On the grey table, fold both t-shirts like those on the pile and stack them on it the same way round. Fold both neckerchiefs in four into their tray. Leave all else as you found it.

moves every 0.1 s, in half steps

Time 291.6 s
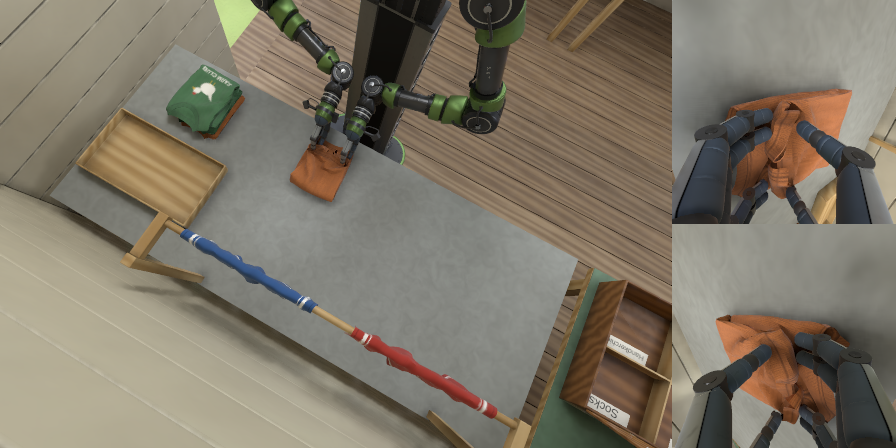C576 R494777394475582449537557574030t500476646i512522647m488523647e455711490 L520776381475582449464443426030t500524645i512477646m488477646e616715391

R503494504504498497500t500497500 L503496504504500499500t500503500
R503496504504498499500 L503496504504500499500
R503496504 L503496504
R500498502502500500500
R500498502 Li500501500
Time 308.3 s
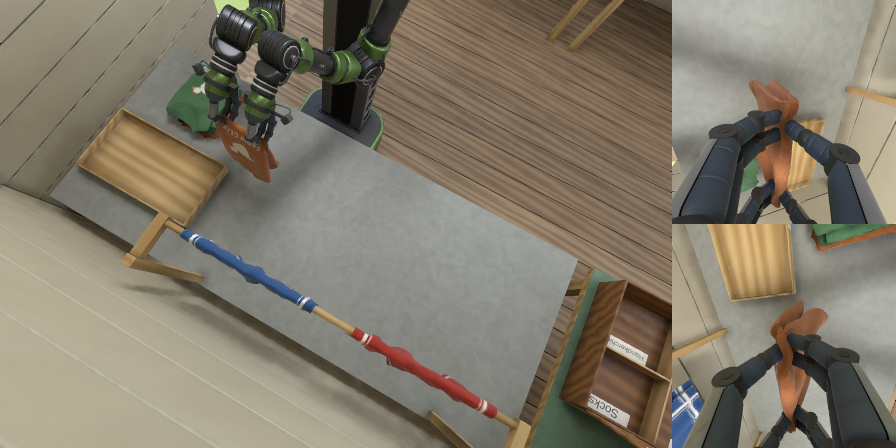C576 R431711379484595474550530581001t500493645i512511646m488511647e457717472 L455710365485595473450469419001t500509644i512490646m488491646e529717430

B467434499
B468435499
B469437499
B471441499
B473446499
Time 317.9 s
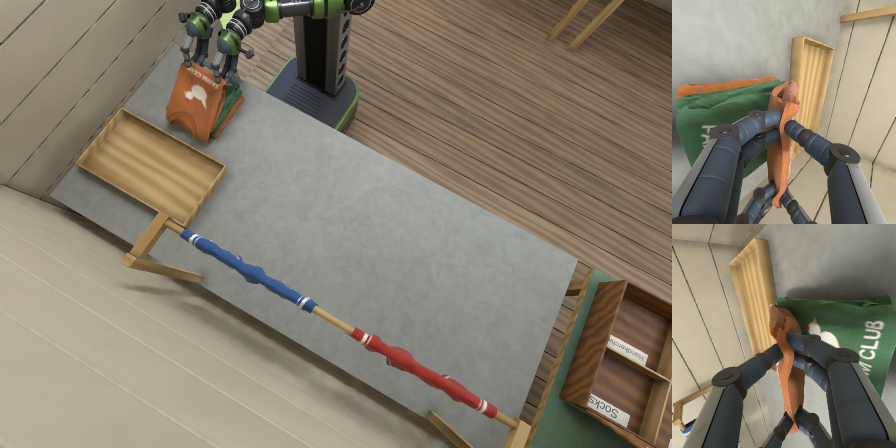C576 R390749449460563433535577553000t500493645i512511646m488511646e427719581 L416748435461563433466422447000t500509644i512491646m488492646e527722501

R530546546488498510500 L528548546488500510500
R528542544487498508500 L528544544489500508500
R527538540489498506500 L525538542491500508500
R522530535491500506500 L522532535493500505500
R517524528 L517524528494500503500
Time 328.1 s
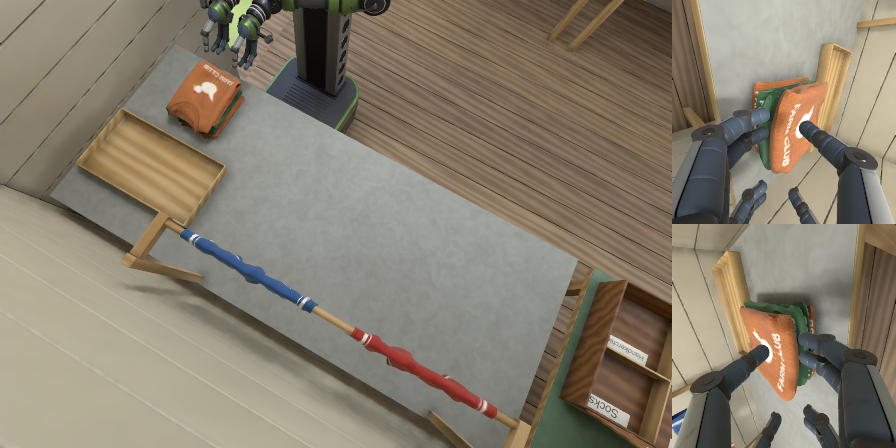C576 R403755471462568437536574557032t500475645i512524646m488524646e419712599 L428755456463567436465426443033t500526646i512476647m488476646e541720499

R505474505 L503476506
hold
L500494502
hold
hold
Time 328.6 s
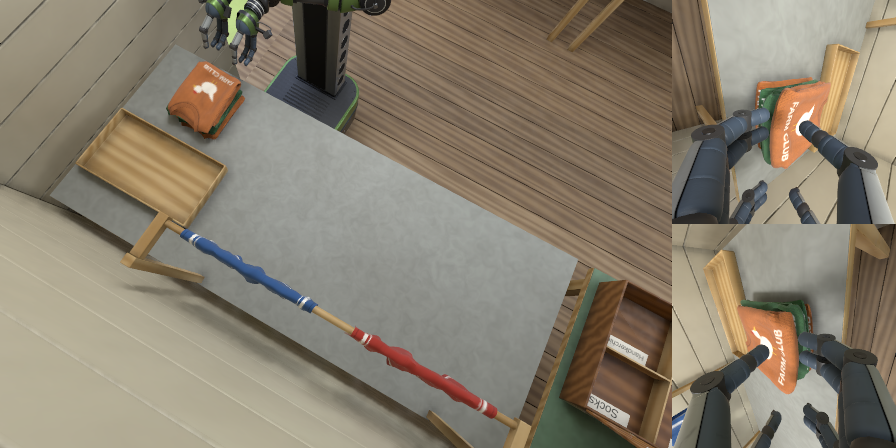C576 R403752471465572440538569561032t500475645i512524646m488524646e419711600 L428752457465572440462430439033t500526646i512476647m488476646e541720499

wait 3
R502500498
L500500500
hold
hold
R500484500502500498500t500498500i500502500m500502500 L505484495504498499500t500502500i500498500m500498500
R498468498505502495500 L512466490508498499500
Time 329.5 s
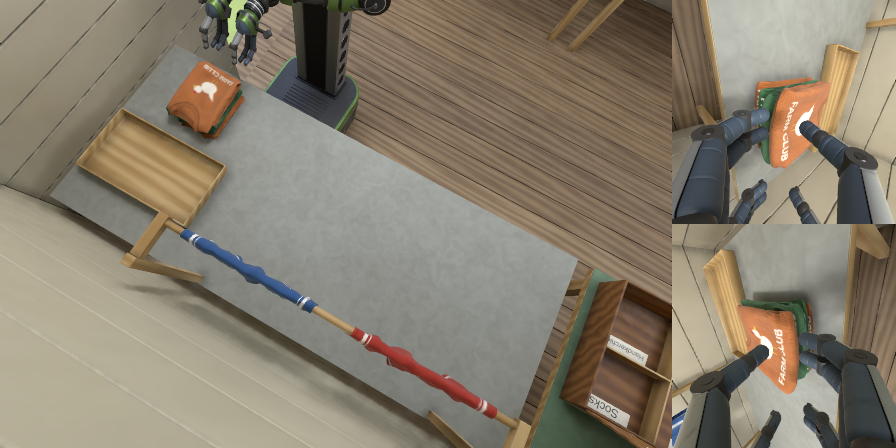C576 R404751471465572440538569561034t500474645i512525646m488525646e419711600 L429751456465572440463431438034t500526646i512475647m488475646e541720499

R493442495511504492500 L521440480514496498500t500501500
R490420491514504489500 L525422469520494497500
R485402486516506487500 L528404461522492496500
R484394480514504487500 L528394451522492496500
R479390471510504488500 L524390441516492497500
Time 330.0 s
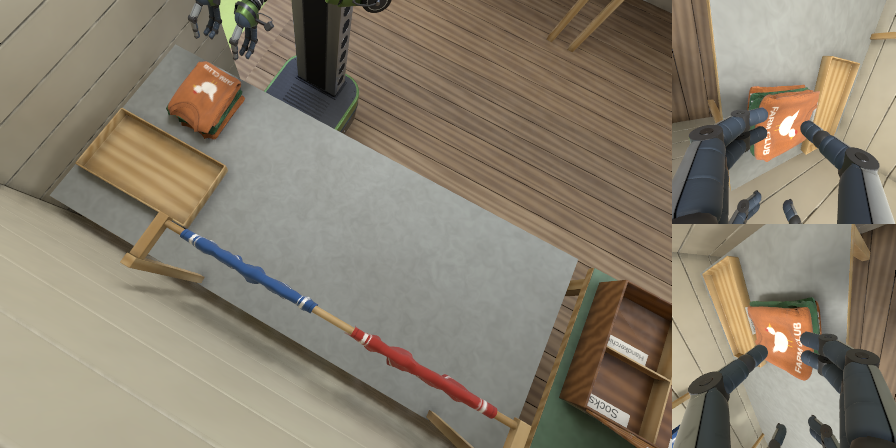C576 R401735469469580448545560566036t500473645i512526646m488526646e423714596 L433735450469580449464440428036t500527646i512474647m488474647e541720502

R475392462507504491500 L521390434510494498500
R468392453503504493500 L515394422506494501500
R462396444501506496500 L508396415504494501500
R457398436501506496500 L502398406504494501500
R453400429499506496500 L498400403502494502500
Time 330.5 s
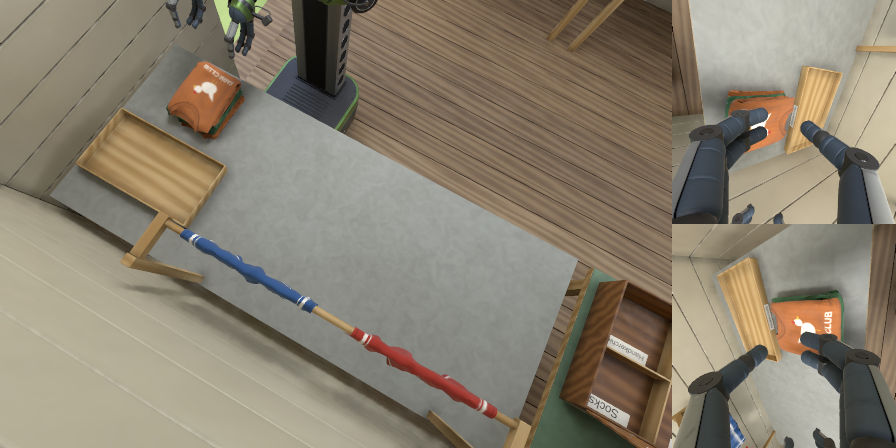C576 R394715459471582451550557565036t500473645i512526646m488526646e427720576 L435715435471583452467444424036t500527646i512474647m488474647e529722503

R453402425499506496500 L495402399502494502500
R450404423499504496500 L491406400502494502500
R450406423501504496500 L489408400502496502500
R450408423 L485410403502496502500
R450410423 L484412403
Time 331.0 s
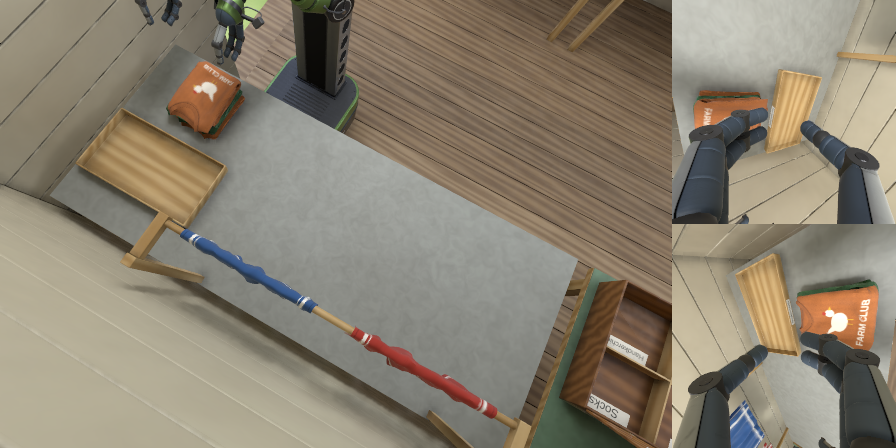C576 R385698444472583452554555564036t500473645i512526646m488526646e423722545 L433698415472583453470445422036t500527646i512474647m488474647e508721492

R450412423 L482412404
R448414422 L479414402500500500500
R448416420 L477416400
R445418416500500500500 L475418399
R445420414 L472420397500500500500
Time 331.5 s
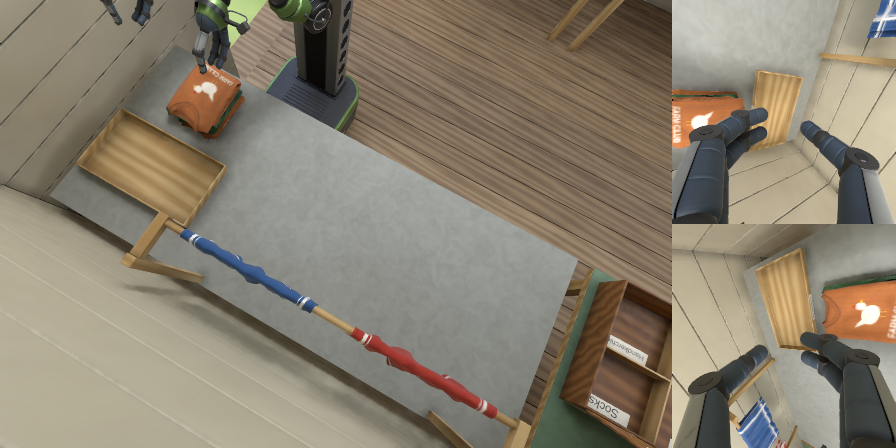C576 R375682428472584453554554564036t500473645i512526646m488526646e415714519 L428682396472584453470446421036t500527646i512474647m488474647e491714474

R442422410 L470422396
R442424410500500500500 L468424394500500500500
R444428412 L467430400
R448436420 L466436408500500500500
R456446432 L471448424
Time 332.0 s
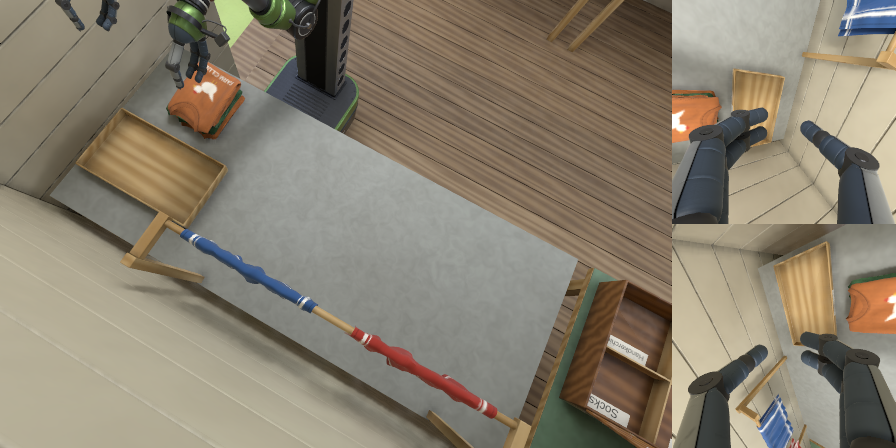C576 R365670412473584453554554565036t500473645i512526646m488526646e406701499 L423670378472584454470447421036t500527646i512474647m488474647e479701456

R467458449 L478458441
R480472469 L486472464
R489484486
R497494496500500500500
hold
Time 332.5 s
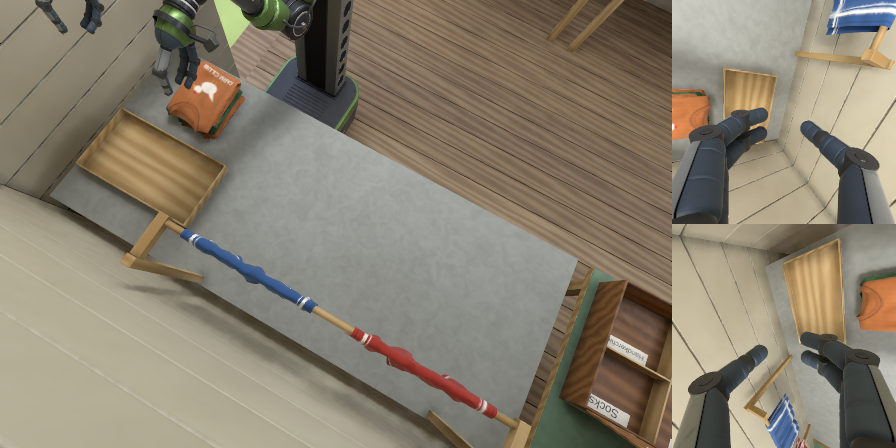C576 R360665405472584453554554565036t500473645i512526646m488526646e403695493 L419665370472584454470446421036t500527646i512474647m488474647e476695450

hold
hold
hold
B502504500
B505511500
B508520500
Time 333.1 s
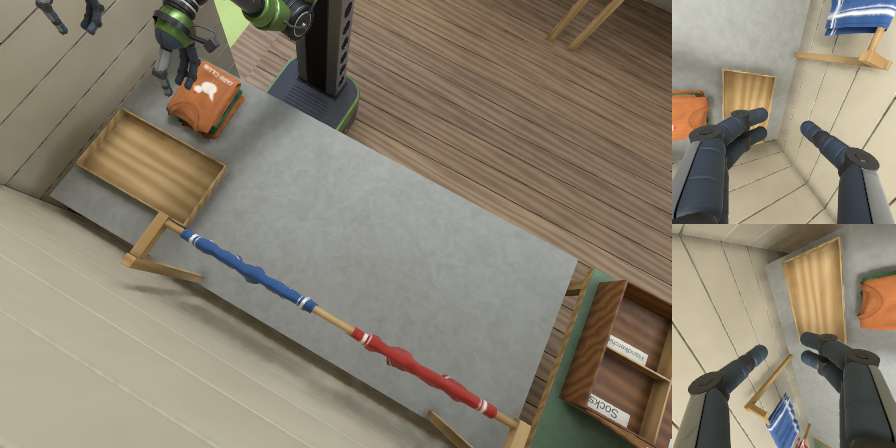C576 R361665404473584453554554564036t500473645i512526646m488526646e404695492 L420665368472584453470446421036t500527646i512474647m488474647e477695449

B511529500
B515537500
B518544500
B520550500
B522555500
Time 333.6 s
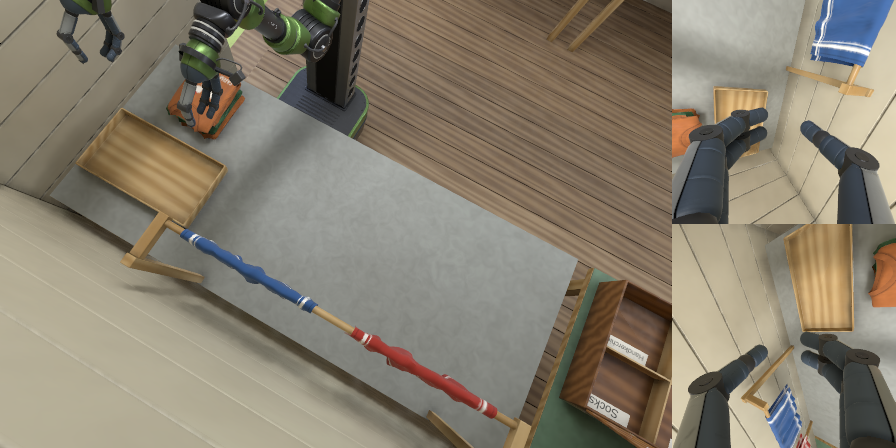C576 R376665384473584453554554565036t500473645i512526646m488526646e417695475 L435665349472584453470446421036t500527646i512474647m488474647e490695432

B524559500
B526563500
B527567501
B528569501
B528569500
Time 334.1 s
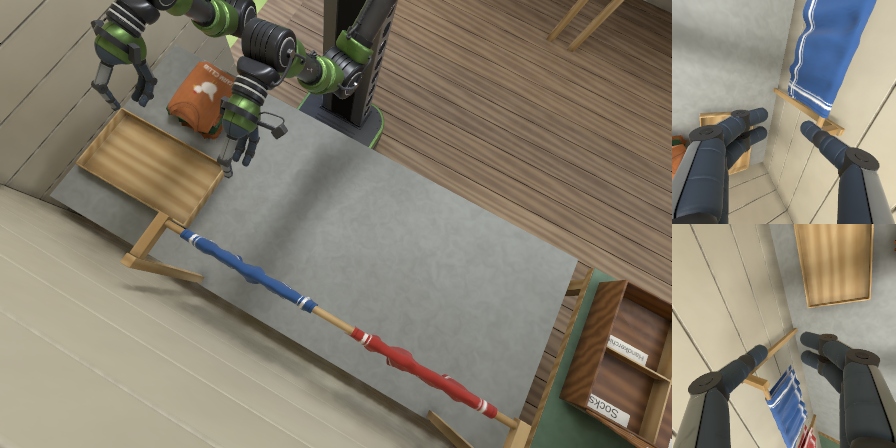C576 R398665355473584453554554565036t500473645i512526646m488526646e438695447 L457665320472584453470446421036t500527646i512474647m488474647e511695404

B528568500
B528567500
B527565500
B525561500
B522556501
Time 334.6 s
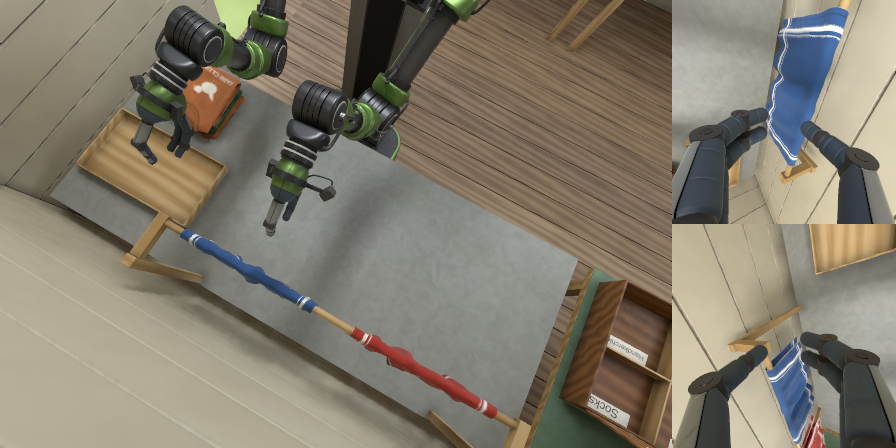C576 R420665326472584453554554565036t500473645i512526646m488526646e460695418 L479665291472584454470446421036t500527646i512474647m488474647e533695375

B520551501
B518545500
B516538500
B512530500
B509522500
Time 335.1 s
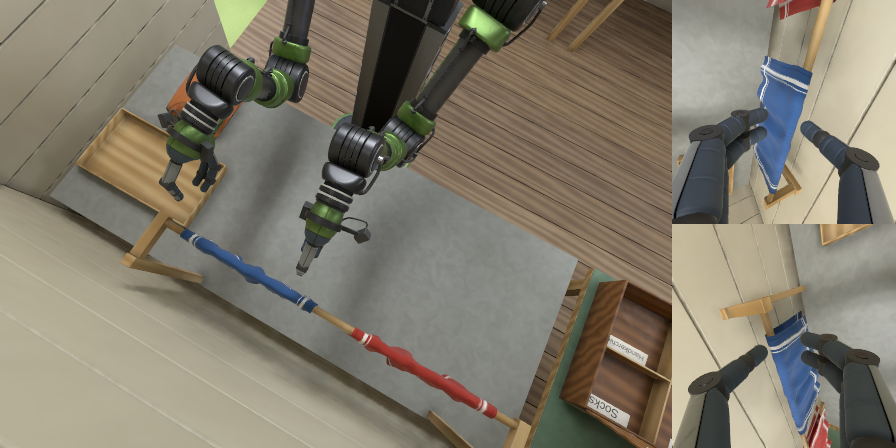C576 R434665309472584453554554565036t500473645i512526646m488526646e475695399 L493665273472584454470446421036t500527646i512474647m488474647e548695356

B506513500
hold
hold
hold
hold
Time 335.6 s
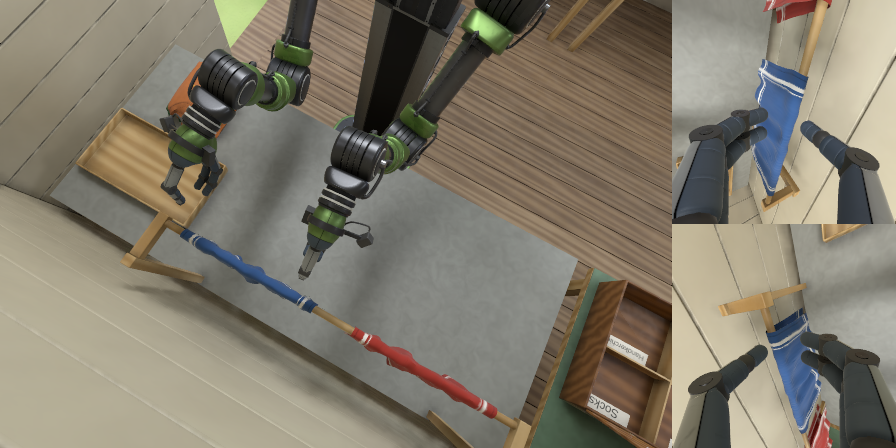C576 R434665308473584453554554565036t500473645i512526646m488526646e477695396 L493665273472584453470446421036t500527646i512474647m488474647e550695353

hold
hold
hold
hold
hold
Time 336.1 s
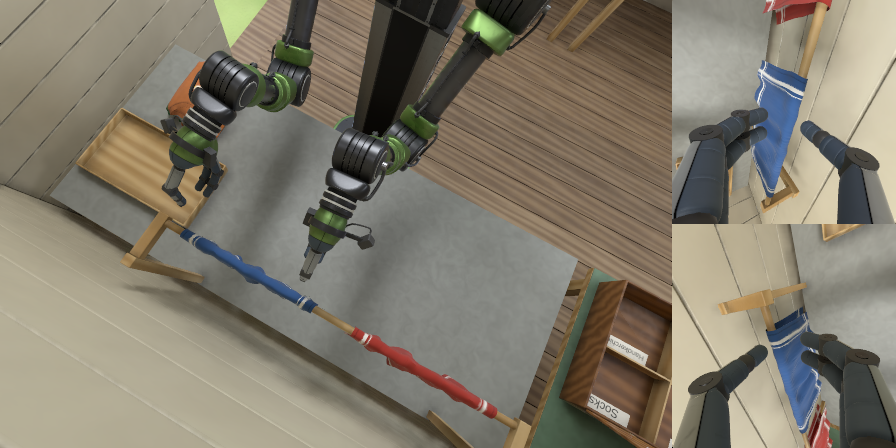C576 R435665307473584453554554565036t500473645i512526646m488526646e477695396 L494665272472584453470446421036t500527646i512474647m488474647e550695353

R501498504 L501498504
R502502498 L502502498
R502506487500498500500 L502506489
R502512475502496502500 L501512480500502498500
R502518465 L501518471
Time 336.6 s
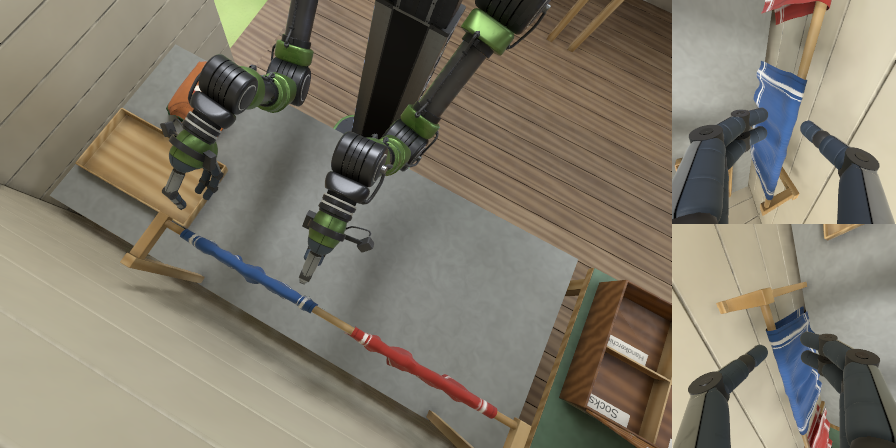C576 R434666305473584453553553566036t500473645i512526646m488526646e477695395 L494666270472584454470447421036t500527646i512474647m488474647e550695352

R503522459502494502500 L500520465499502496500
R502526455502494502500 L501524461499502496500
R502526453502494502500 L501524461499502496500
R503524457502494502500 L502524463
R502520463 L501520469500502498500
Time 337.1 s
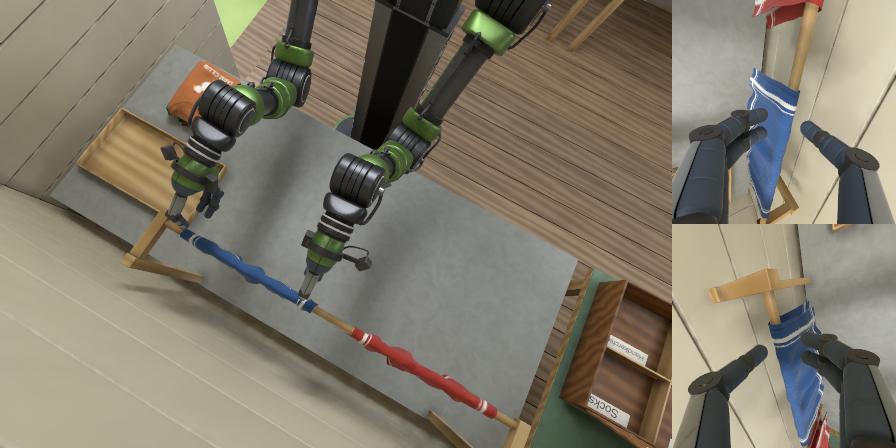C576 R435671296474585454550553569036t500473645i512526646m488526646e478693394 L494671263474585454467447422036t500527646i512474647m488474647e552694350

R503514471500496502500 L502514477
L502508487
R501504494
L500500500
hold
hold
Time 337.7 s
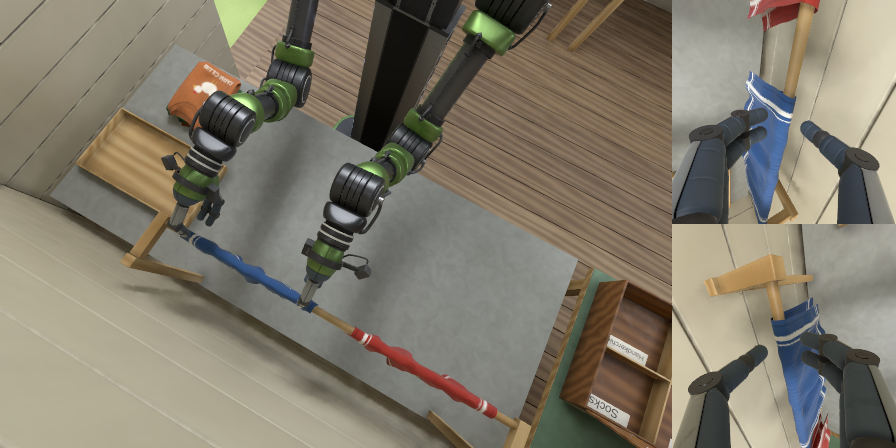C576 R435673293474585454549553569036t500473645i512526646m488526646e478692393 L494673260474585454467447422036t500527646i512474647m488474647e553694349

hold
hold
hold
L503498504
R503496504
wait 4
R498498500504500497500 L500498500504500497500
R497498496509498494500 L497498496509500494500
R493500493517498491500 L494498491516500489500
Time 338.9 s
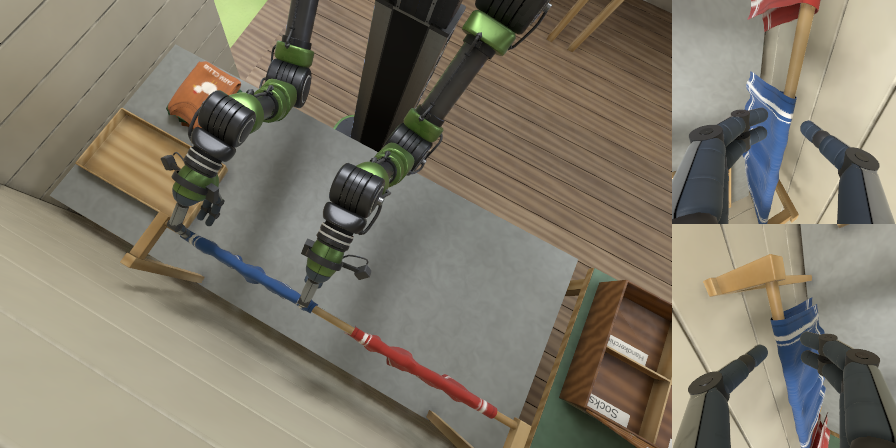C576 R435673293475586455549551570036t500473645i512526646m488526646e477691392 L494673260475586455466449421036t500527646i512474647m488474647e552693349

R492502487522498488500 L491500485522500486500
R489504484530498485500 L489504484528500483500
R491506483533496482500 L489506482531500482500
R491508485531496482500 L491508485532500484500
R494510489526498485500 L492510487526500485500
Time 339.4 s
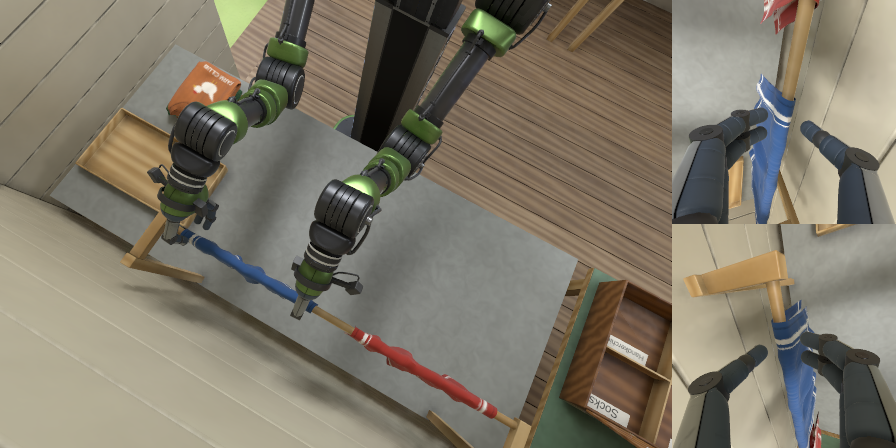C576 R433674290484595471552533579036t500473645i512526646m488526646e473680384 L492674257484594471462467414036t500527646i512474647m488474647e548683341

R495514493517498491500 L495514493519500491500
R497516496509500494500 L497518494509500494500
R498520498 L500520498
R498522498 L500522498
R498520498 L500520500
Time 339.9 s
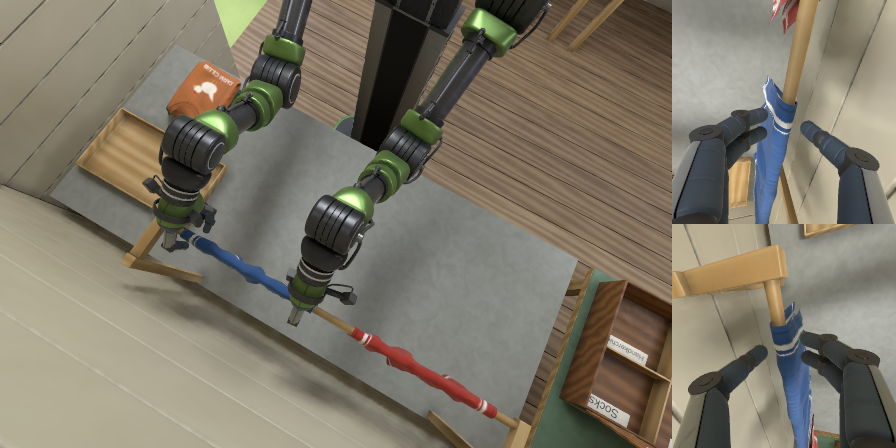C576 R432678288489597479553524581036t500473645i512526646m488526646e472677382 L491678255488597479461476411036t500527646i512474647m488474647e546679339

R500518500 L500516500
hold
L500504502
hold
hold
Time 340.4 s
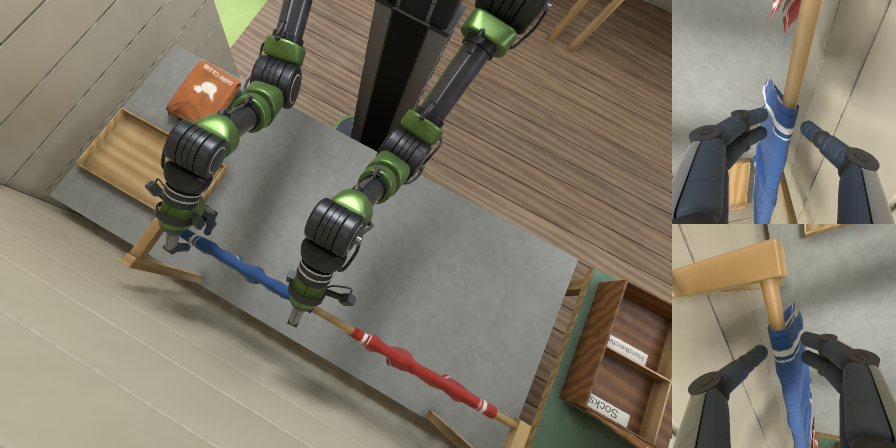C576 R432680288489597479553524581036t500473645i512526646m488526646e472678383 L491680255488597479461476411036t500527646i512474647m488474647e547680340

hold
R500500502t500505500i500495500m500495500 L500500502t500494500i500505500m500505500
hold
R500502500t500505500i500495500 L500500500t500494500i500505500m500505500
Rt500505500i500495500m500495500 L500500500t500494500i500505500m500505500
R500500500t500505500i500495500m500495500 Lt500494500i500505500m500505500
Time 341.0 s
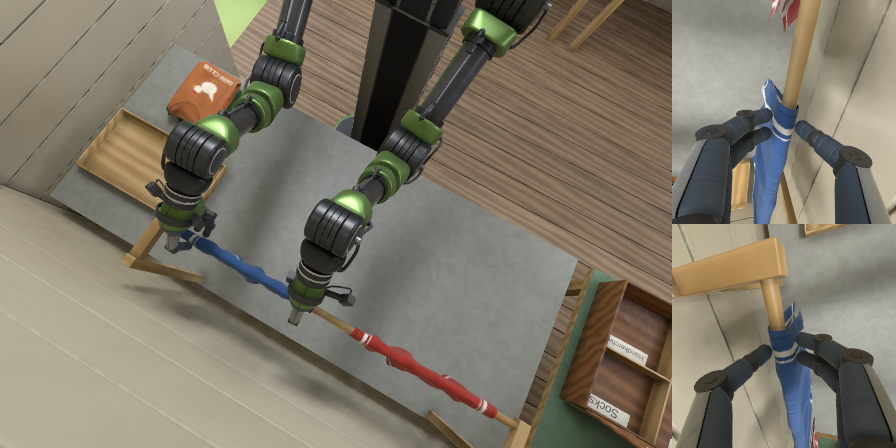C576 R432681288489597479553524581025t500479645i512520646m488521646e472678383 L491681255488597479461476411023t500520646i512480647m488480647e547680340

Rt500505500i500495500 Lt500494500i500505500m500505500
Rt500505500i500495500m500495500 Lt500494500i500505500m500505500
Rt500505500i500495500m500495500 Lt500494500i500505500m500505500
Rt500506500i500495500m500495500 Lt500498499i500506500m500506500
R501500504t500501499i500495500m500494500 Li500507499m500507499
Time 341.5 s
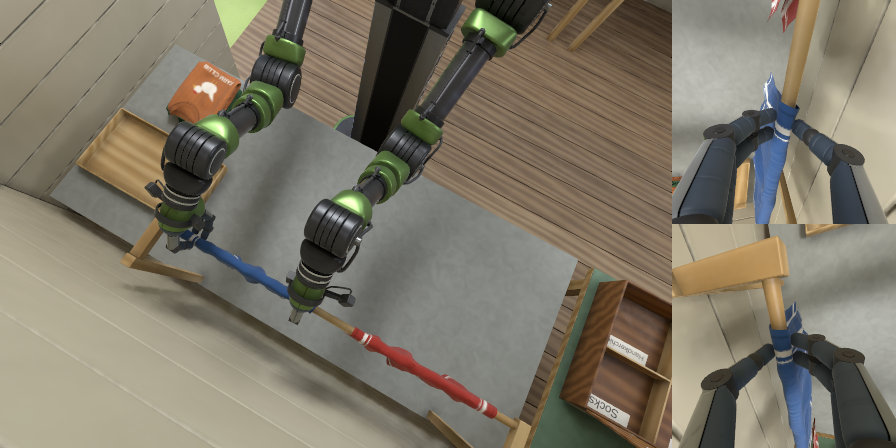C576 R432681288489597479553524581016t500482647i512515647m488516647e472677383 L491680254488597479461476411016t500517647i512484648m488482648e547680339

Ri500494500m500493500 Li500508499m500503499
Ri500493499m500493499 Li500505499
Ri500492499m500492499 Lt500492498i500506498m500506498
Rt500502499i500494498m500496498 Lt500488496i500509496m500509497
Rt500506498i500493497m500493497 Lt500485494i500511495m500512496
Rt500511497i500490496m500490496 L500500502
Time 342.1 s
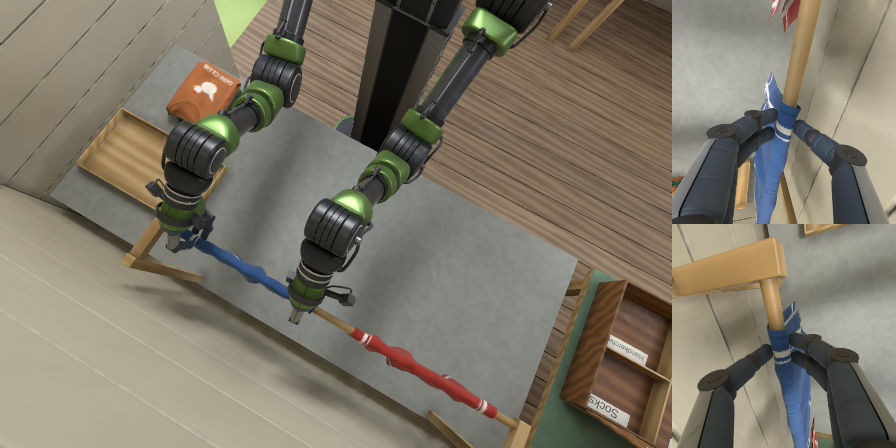C576 R432681288489597479553524581016t500480646i512513648m488514648e472677383 L491681255488597479461476411016t500517646i512486648m488484648e547680339

Rt500514495i500488495m500487495
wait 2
R500498502 L500498502
R500496502 L500496502
R500494502
L503494504
R500492502 L503492504
R501490504
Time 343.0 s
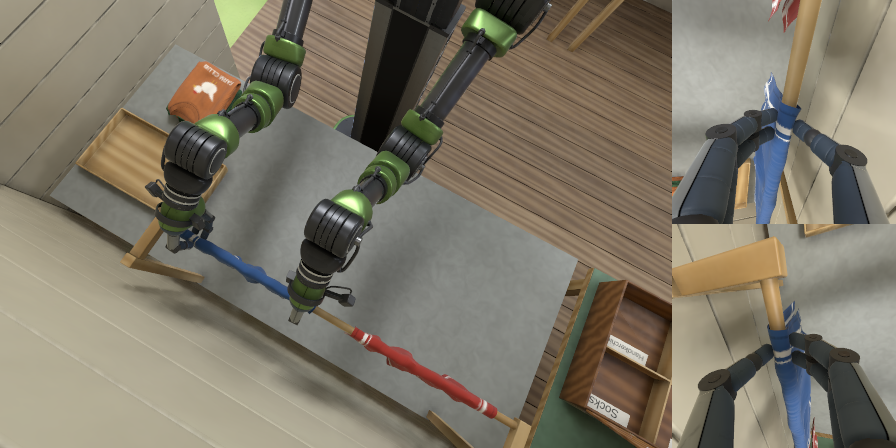C576 R432681288489597479553524581015t500481646i512513648m488514648e472677383 L491681255488597479461476411016t500517646i512486648m488483648e547680339

L503490504
R501488504 L503488506
R501486504
L503488506
R501486504 L501494504t500489496
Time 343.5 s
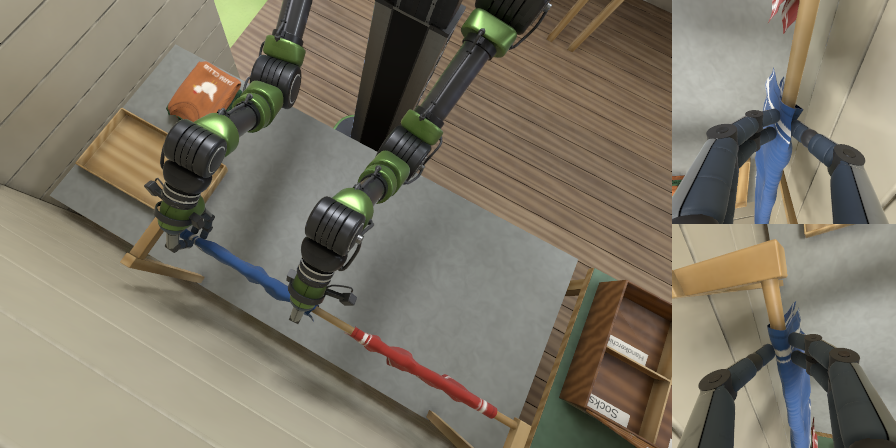C576 R432679288489597479553524581012t500483645i512512648m488513648e472677383 L491678255488597479461476411006t500511644i512489646m488487647e547679339

L500500502t500497499i500504499m500505498
Rt500506498m500492497
Ri500494498 Lt500498500i500503499m500501500
Li500504498m500502499
Lt500496499i500505498m500503499
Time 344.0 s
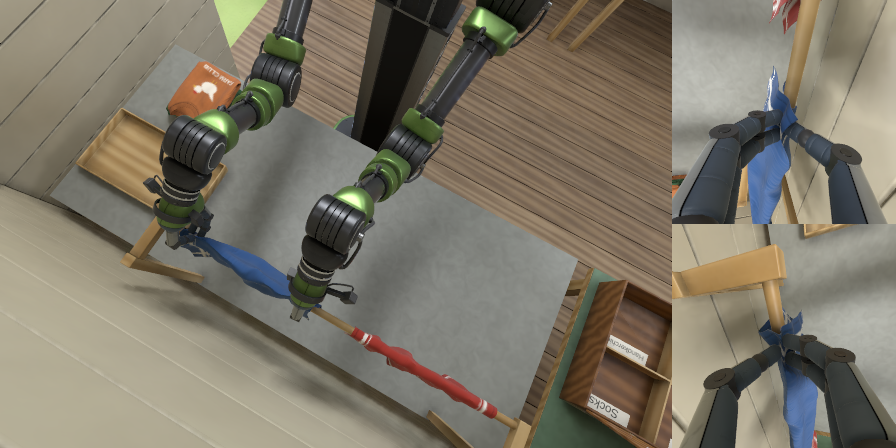C576 R432678289489597479553524581000t500490643i512506646m488508646e472677382 L491678255488597478461476411001t500509643i512491646m488491645e546679339

Rt500505498 Lt500495498i500506498m500504498
Lm500505499
Lt500494498i500507498
hold
R500504498 Lm500505498
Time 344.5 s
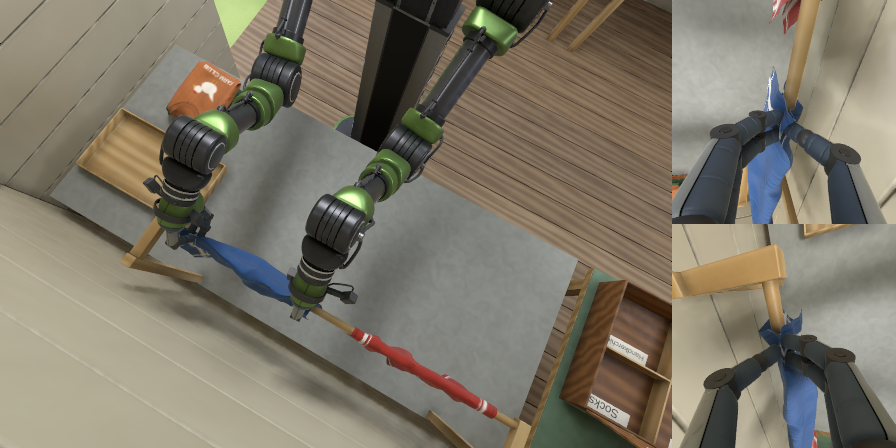C576 R432678289489597479553524581000t500490643i512506646m488508646e472676382 L491678255488597479461476411000t500508643i512491646m488492646e546679339

Li500507497
Lt500494498m500506498
hold
hold
Li500508497
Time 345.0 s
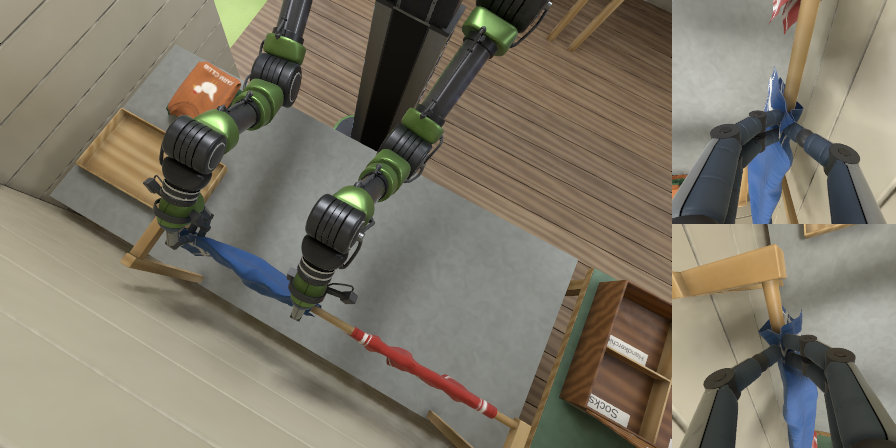C576 R432678289489597479553524581000t500490643i512506646m488508646e472676382 L491678255488597479461476411000t500508644i512491646m488492646e546679339

hold
hold
hold
hold
hold
